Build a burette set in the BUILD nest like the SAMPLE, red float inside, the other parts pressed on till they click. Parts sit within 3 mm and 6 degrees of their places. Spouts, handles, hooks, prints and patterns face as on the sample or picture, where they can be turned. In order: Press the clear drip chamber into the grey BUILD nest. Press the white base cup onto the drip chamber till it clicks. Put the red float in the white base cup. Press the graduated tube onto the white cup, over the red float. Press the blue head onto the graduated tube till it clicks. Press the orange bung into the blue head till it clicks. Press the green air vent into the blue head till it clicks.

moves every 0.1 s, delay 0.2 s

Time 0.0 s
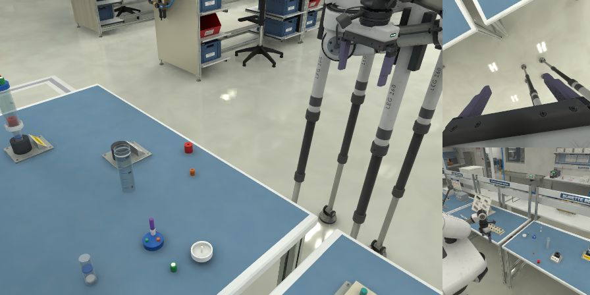C534 R588589461499600500445499583110e668566486

hold
B503500503
B512501510
B525503520
B538504530
B549506539
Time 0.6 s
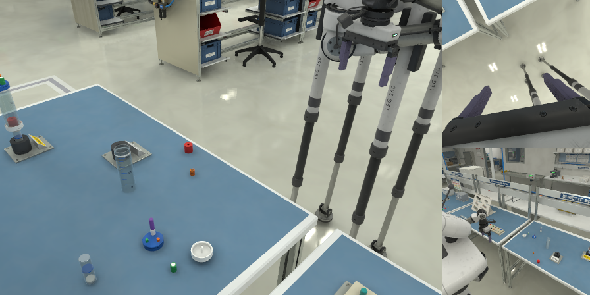C534 R588589459499600500443499582110e668566486

B557507546
B562508551
B566509554
B567509555
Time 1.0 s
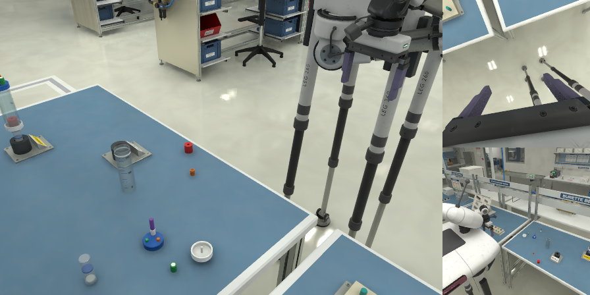C534 R585589438499600500434499575110e662566476

B565509553
B560508549
B553507543
B544505537
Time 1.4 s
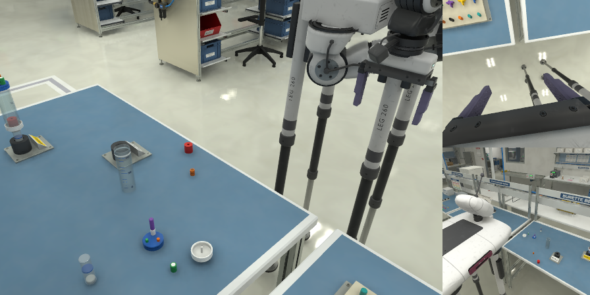C534 R586589411499600500423499564110e657566460

B533503528
B521502518
B509501507
hold
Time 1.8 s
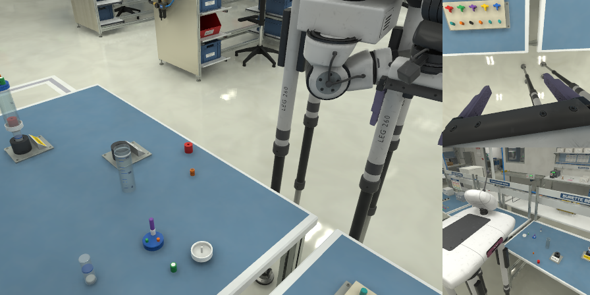C534 R589589394499600500417499556110e654566449

hold
hold
hold
hold
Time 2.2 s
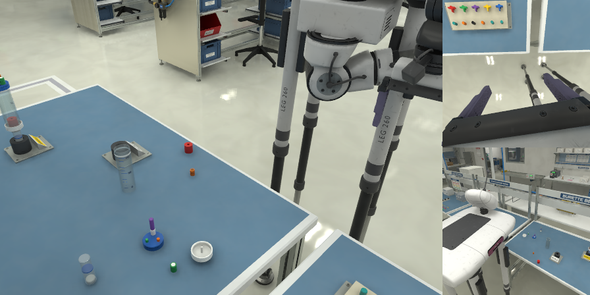C534 R590589394499600500417499555110e654566448

hold
R489503498500500500460
R476508496500501500460
R459514492500502500460
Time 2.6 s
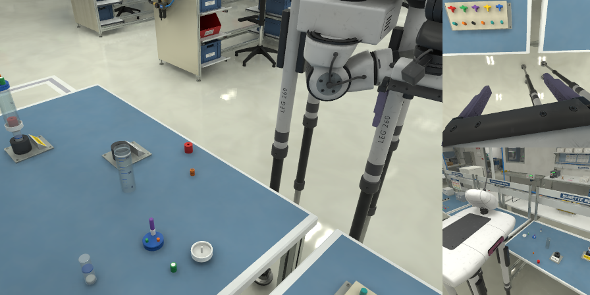C534 R589589393499600500417499555110e654566448

R448517490500502500500e481485460
R440519488500502500460e474482454
R438520489500503500460e468483451
R436521488500503501463e463486450
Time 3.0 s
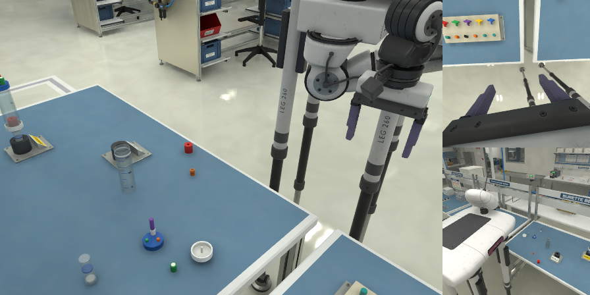C534 R571595390500600500418500557084e649562436

R436520488499502501500e459497445
R437520488499502501500e455508443
R437520488500503501500e451508447
R436521488500503501500
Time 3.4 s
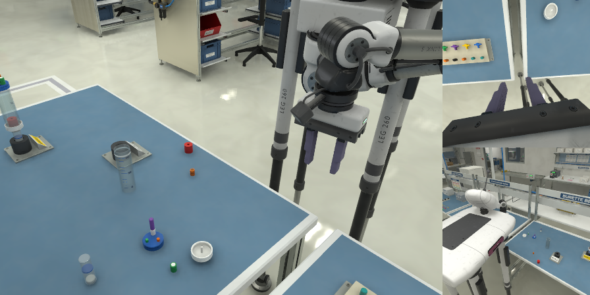C534 R545603385500600500420500560040e634556415

R436521488500502500500
R436521488500502500500
R436520487499503501500
R436520487499503501500
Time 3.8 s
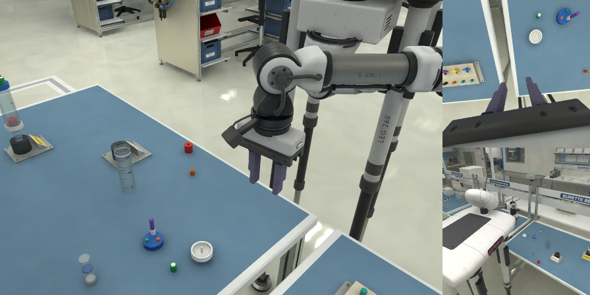C534 R519612380501600501422500563040e612558395

R437520487
R436521488500502501500
R436521487500503501500
R436521487500503500500
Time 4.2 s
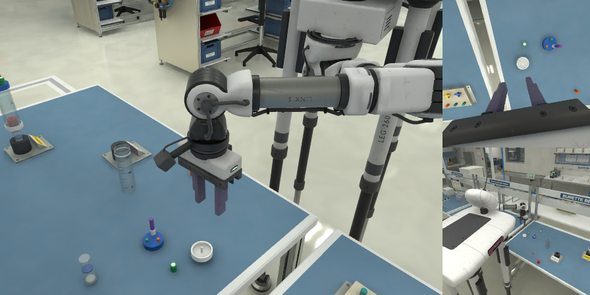C534 R493620375500600500424500565040e586562384

R436521487499502500500
R436522488499502501500
R437521487499502501500
R439521487500503500500
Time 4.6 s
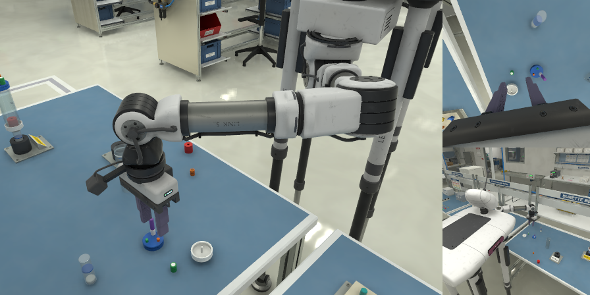C534 R466629370501600500427500568040e560568381

R444519489
R457515491
R471510493499501501500
R485505496
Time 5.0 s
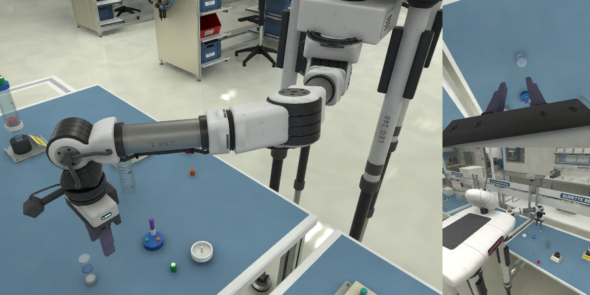C534 R443637366501600501429500570040e533577386

hold
hold
hold
hold
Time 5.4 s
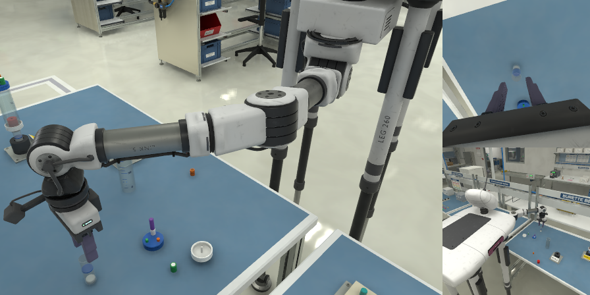C534 R437639365500600500429500571040e524580390

R496511498
R494521497
R495527498
R497525499500500500460
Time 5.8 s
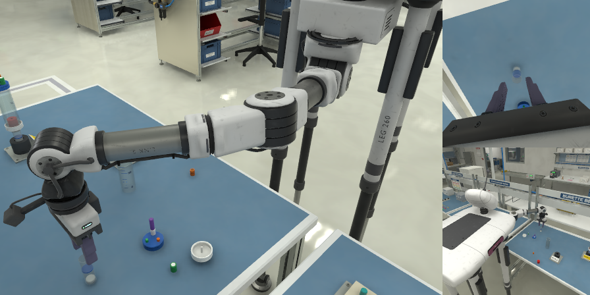C534 R436641364500600500429500571040e523581391

R499516500
R500508500
hold
hold
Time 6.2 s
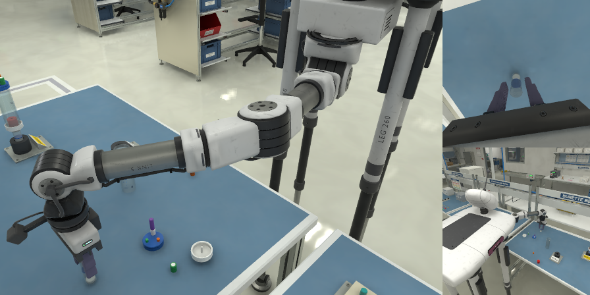C534 R435650364500600500429500571029e521586391

hold
R500500500
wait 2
R499490504
R496479510
R490472527
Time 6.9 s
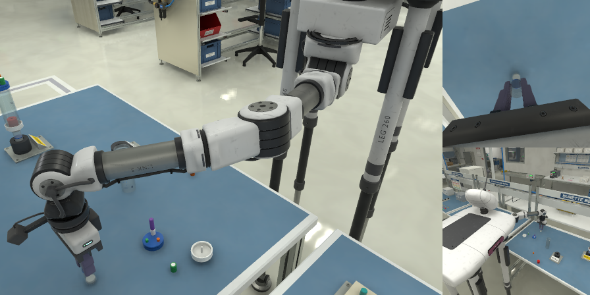C534 R435650364500600500429500571020e521586391

R483474544
R479479556
R478485560
R479488562
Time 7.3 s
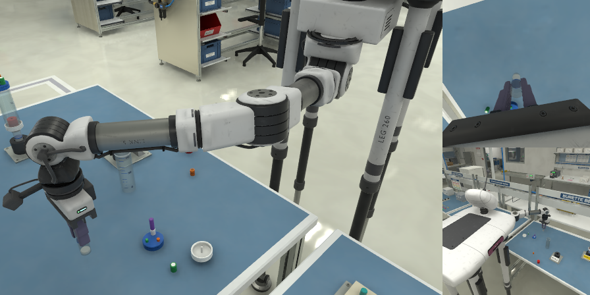C534 R430639377500600500429500571020e520580393

R480490564500500500500
R484491565
R488491565
R494490565e486488516
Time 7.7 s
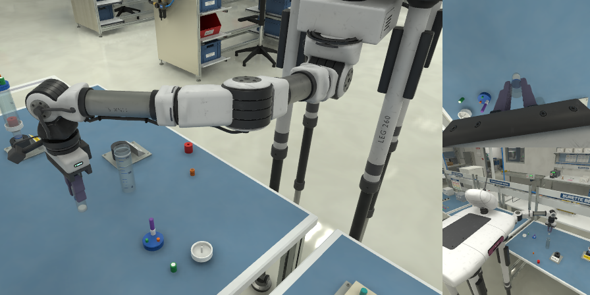C534 R421634403500600500429500571020e513577399

R498490565
R503490566
R506491566
R509492565
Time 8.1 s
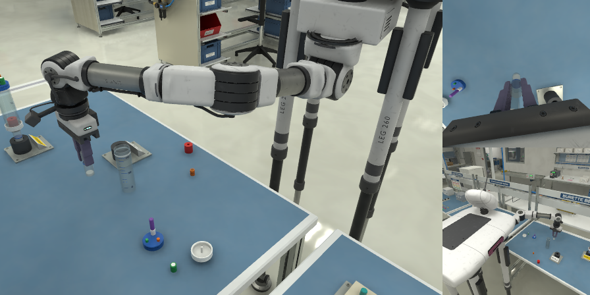C534 R419630431500600500429500571020e507572405

R512495564
R512501562
R510508555
R507516536
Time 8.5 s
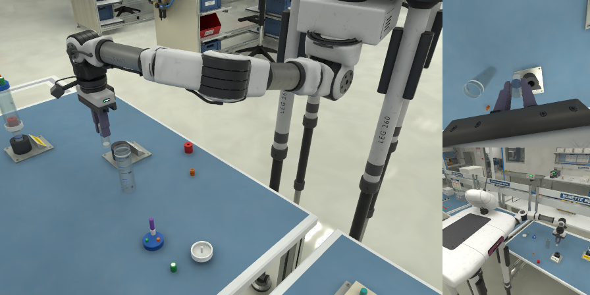C534 R423628458500600500429500571020e502569411

R504519518
R501513506
R500505501
hold
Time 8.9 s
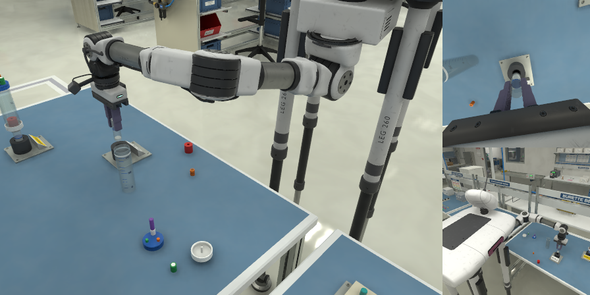C534 R426634471500600500429500571020e498570416

hold
R501506499
R501511499
R500512500
R500510500
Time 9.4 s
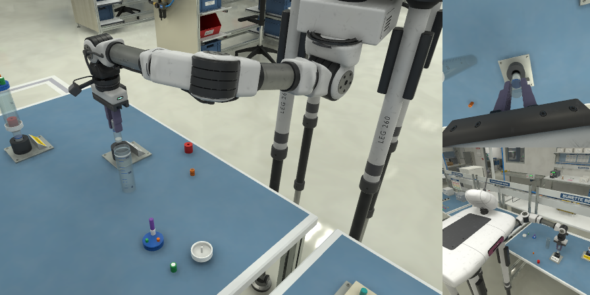C534 R426635471500600500429500571020e498571416

R500511500
R501514500
R500515500
R500515500
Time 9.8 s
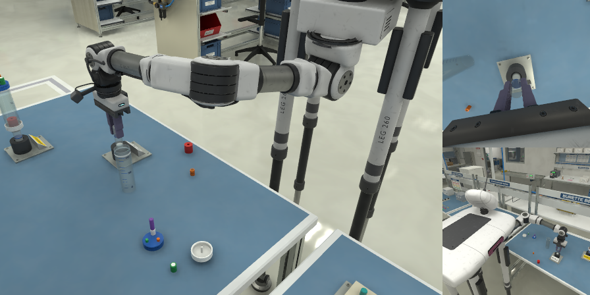C534 R426640471500600500429500571020e498574416

R500511500
R500508500
R500507500
R500510500
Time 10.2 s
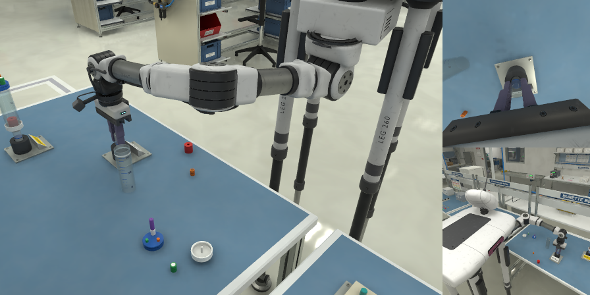C534 R426646471500600500429500571020e497576416

R500513499
R500515499
R500516499
hold
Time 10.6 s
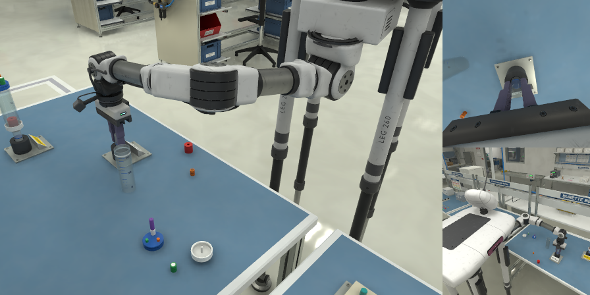C534 R426646471500600500429500571020e497577416

hold
R500509500
R500504500
R500501500
R500499500
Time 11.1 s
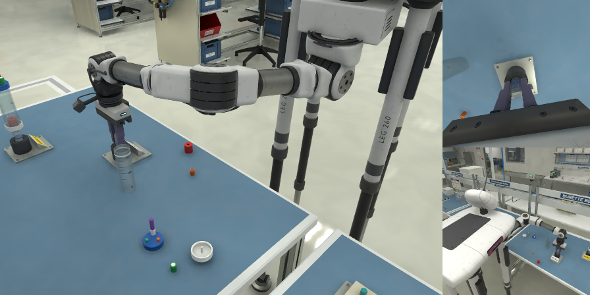C534 R426646471500600501429500571020e497577416

hold
hold
R500499500499500500517
R500500500
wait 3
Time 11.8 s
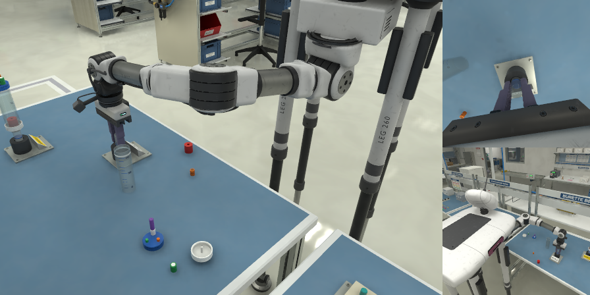C534 R426646471500600501429500571023e497577415

hold
hold
hold
R500488500
R501475500
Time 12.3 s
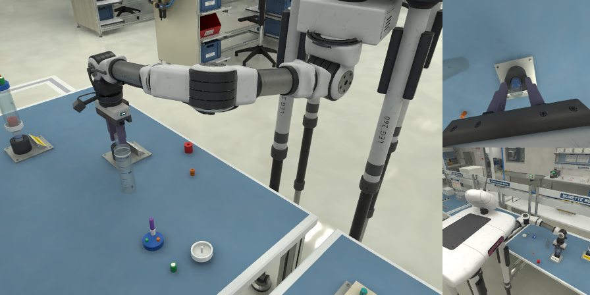C534 R426646471500600500429500571037e497577416

R503463497
R508459493500500500528
R523469481
R539484469
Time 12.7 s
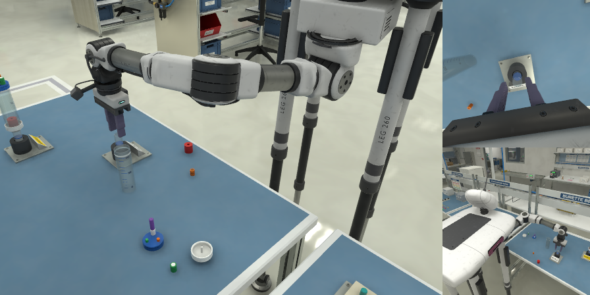C534 R427635470500600500429500571037e498572416

R549498460e546488458
R552506458
R551511457
R550513455
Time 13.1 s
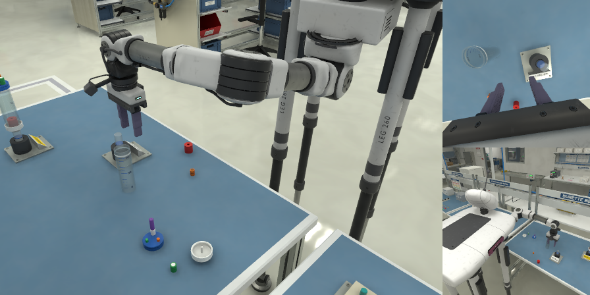C534 R443629457500600500429500571060e511566403

R547513453
R544513451
R540514448
R537514446
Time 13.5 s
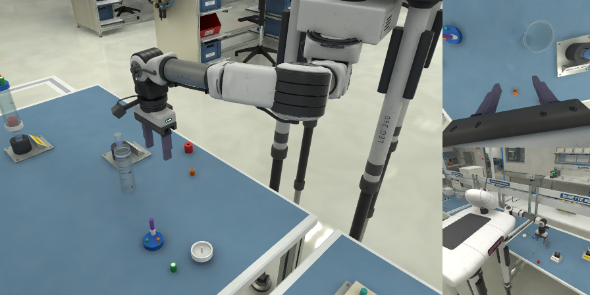C534 R463634438500600500429500571065e534566388

R533513444
R529513442500500500500
R526513440
R524513440
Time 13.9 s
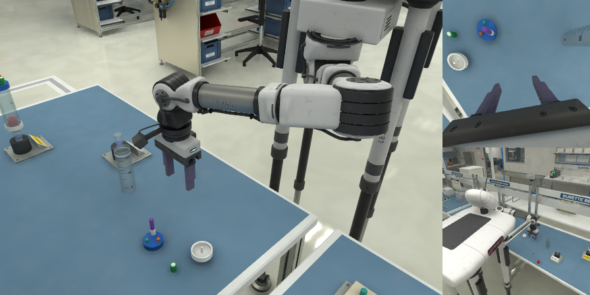C534 R478640415500600500429500571065e558569381

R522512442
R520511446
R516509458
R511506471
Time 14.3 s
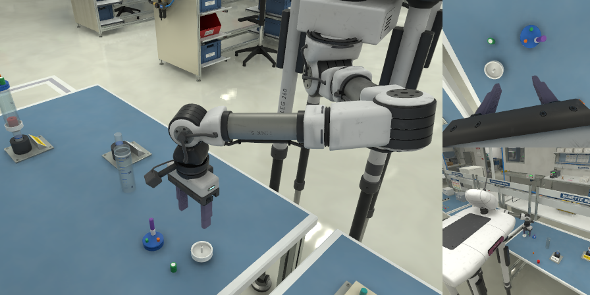C534 R488645391500600500429500571065e576574379

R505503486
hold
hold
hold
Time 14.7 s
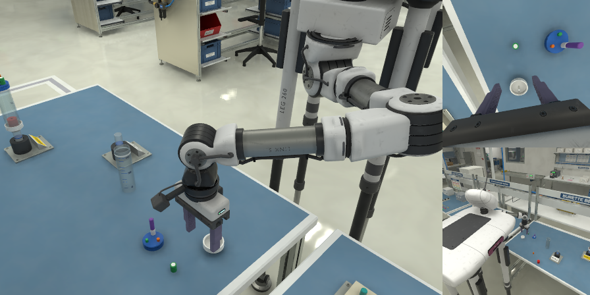C534 R492647380500600500429500571065e582576379

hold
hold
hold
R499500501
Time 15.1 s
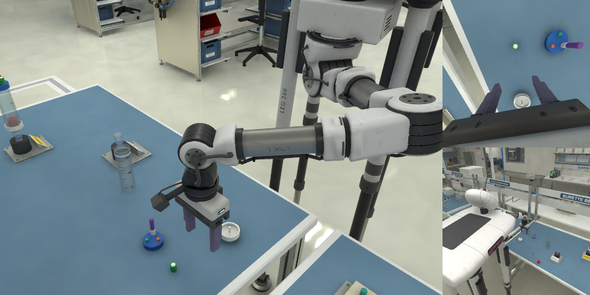C534 R492647380500600500429500571065e582576379

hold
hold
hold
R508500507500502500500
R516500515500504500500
